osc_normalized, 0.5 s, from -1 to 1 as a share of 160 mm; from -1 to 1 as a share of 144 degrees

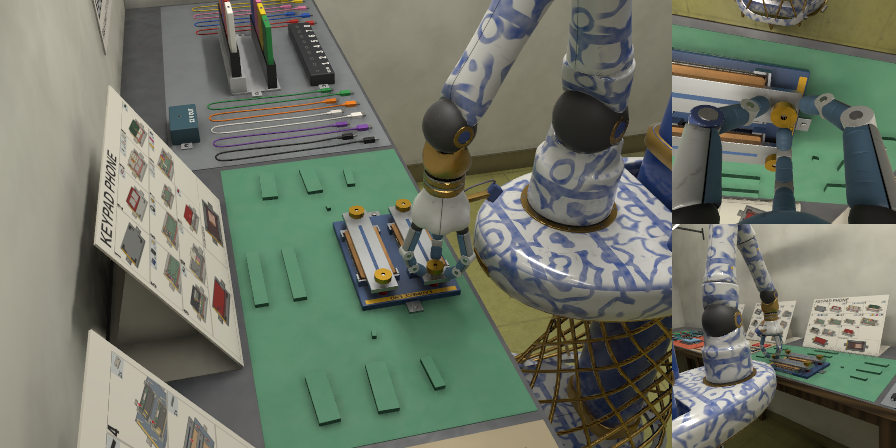R 326 72 55, -1 0 -100, 37 93 -1, 35, tips 0 -25 146, 22 13 146, -22 13 146. Base. Camera 662 822 768, -18 -77 -62, -97 23 -1

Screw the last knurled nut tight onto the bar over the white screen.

[-0.004, -0.003, -0.002, 0.002, 0.002, 0.432, 0.51, 0.000, 0.000, 0.000, 0.000, 0.000, 0.000, 0.000, 0.000, 0.000, 0.000, 0.000, 0.000]
